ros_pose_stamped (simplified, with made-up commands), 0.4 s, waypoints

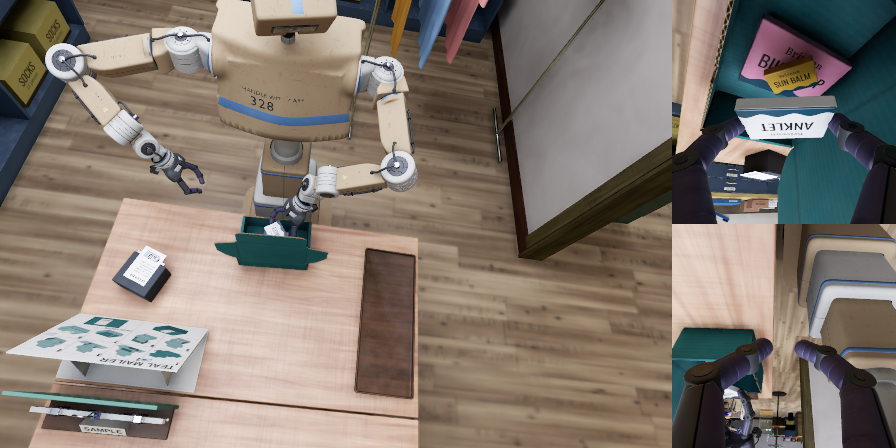R 242 -269 140, 0 50 -87, -100 0 0, 19, tips 0 -18 146, 0 17 147. L 369 11 117, 28 -44 -85, 84 54 0, 74, tips 0 47 146, 0 -43 147. Base. Camera 887 84 1303, -43 9 -90, -6 99 13
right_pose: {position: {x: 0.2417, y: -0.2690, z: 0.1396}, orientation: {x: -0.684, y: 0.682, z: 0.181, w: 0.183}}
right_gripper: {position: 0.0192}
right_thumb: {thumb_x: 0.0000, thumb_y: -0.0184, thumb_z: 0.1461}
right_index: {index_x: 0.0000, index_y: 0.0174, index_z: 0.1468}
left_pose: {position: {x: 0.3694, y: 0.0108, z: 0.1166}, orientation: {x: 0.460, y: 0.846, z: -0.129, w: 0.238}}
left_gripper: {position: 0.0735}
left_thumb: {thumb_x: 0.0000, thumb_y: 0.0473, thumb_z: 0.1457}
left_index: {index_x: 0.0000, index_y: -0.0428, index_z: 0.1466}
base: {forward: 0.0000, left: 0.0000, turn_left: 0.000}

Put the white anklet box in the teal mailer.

right_pose: {position: {x: 0.2419, y: -0.2678, z: 0.1401}, orientation: {x: -0.684, y: 0.682, z: 0.180, w: 0.183}}
right_gripper: {position: 0.0193}
right_thumb: {thumb_x: 0.0000, thumb_y: -0.0180, thumb_z: 0.1453}
right_index: {index_x: 0.0000, index_y: 0.0178, index_z: 0.1469}
left_pose: {position: {x: 0.3834, y: 0.0023, z: 0.0646}, orientation: {x: 0.474, y: 0.837, z: -0.135, w: 0.238}}
left_gripper: {position: 0.0586}
left_thumb: {thumb_x: 0.0000, thumb_y: 0.0364, thumb_z: 0.1450}
left_index: {index_x: 0.0000, index_y: -0.0273, index_z: 0.1446}
base: {forward: 0.0000, left: -0.0001, turn_left: 0.000}
